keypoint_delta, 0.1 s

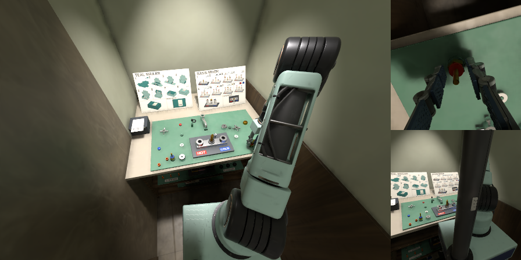R 357 664 477, 1 100 0, -98 1 -20, 36. Base. Camera 713, 0 75 66, 100 0 0

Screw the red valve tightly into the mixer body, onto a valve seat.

R500500499476500495524500505
